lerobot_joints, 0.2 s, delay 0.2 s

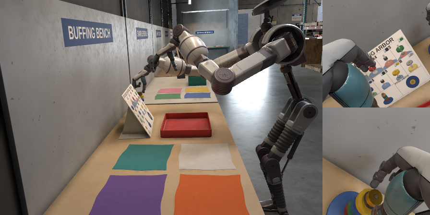R joints 83 15 -37 58 27 -72 21, 1005 -157 179, 0 -1 -100, 100 1 0, 18, tips 10 32 154, 33 86 155, 9 56 86. L joints 84 32 -39 106 41 -104 42, 776 151 376, 0 0 -100, -100 0 0, 119, tips 22 14 152, 30 -130 154, 6 -130 154. Torso joints 489. Base. Camera 615 2005 586, 10 -96 -24, -99 -9 -5
{"right_j1.pos": 83.4, "right_j2.pos": 15.0, "right_j3.pos": -37.0, "right_j4.pos": 57.9, "right_j5.pos": 27.3, "right_j6.pos": -72.4, "right_j7.pos": 21.2, "right_grip.pos": 15, "right_thumb_x.pos": 10.1, "right_thumb_y.pos": 32.1, "right_thumb_z.pos": 153.7, "right_index_x.pos": 33.4, "right_index_y.pos": 86.2, "right_index_z.pos": 155.0, "right_middle_x.pos": 8.7, "right_middle_y.pos": 55.7, "right_middle_z.pos": 86.4, "left_j1.pos": 84.4, "left_j2.pos": 32.0, "left_j3.pos": -38.6, "left_j4.pos": 105.6, "left_j5.pos": 41.5, "left_j6.pos": -104.2, "left_j7.pos": 42.2, "left_grip.pos": 100, "left_thumb_x.pos": 21.6, "left_thumb_y.pos": 13.6, "left_thumb_z.pos": 151.9, "left_index_x.pos": 29.9, "left_index_y.pos": -129.6, "left_index_z.pos": 153.6, "left_middle_x.pos": 5.8, "left_middle_y.pos": -130.1, "left_middle_z.pos": 154.5, "t1.pos": 489.4, "forward.pos": 0.0, "left.pos": 0.0, "turn_left.pos": 0.0}

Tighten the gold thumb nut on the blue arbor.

{"right_j1.pos": 83.4, "right_j2.pos": 15.1, "right_j3.pos": -37.0, "right_j4.pos": 58.0, "right_j5.pos": 27.3, "right_j6.pos": -72.5, "right_j7.pos": 21.2, "right_grip.pos": 2, "right_thumb_x.pos": 1.4, "right_thumb_y.pos": 44.3, "right_thumb_z.pos": 153.5, "right_index_x.pos": 42.4, "right_index_y.pos": 74.9, "right_index_z.pos": 155.1, "right_middle_x.pos": 8.6, "right_middle_y.pos": 55.6, "right_middle_z.pos": 86.4, "left_j1.pos": 84.4, "left_j2.pos": 32.0, "left_j3.pos": -38.6, "left_j4.pos": 105.6, "left_j5.pos": 41.5, "left_j6.pos": -104.3, "left_j7.pos": 42.2, "left_grip.pos": 100, "left_thumb_x.pos": 21.6, "left_thumb_y.pos": 13.6, "left_thumb_z.pos": 151.9, "left_index_x.pos": 29.9, "left_index_y.pos": -129.6, "left_index_z.pos": 153.6, "left_middle_x.pos": 5.8, "left_middle_y.pos": -130.1, "left_middle_z.pos": 154.5, "t1.pos": 489.3, "forward.pos": 0.0, "left.pos": -0.1, "turn_left.pos": 0.0}
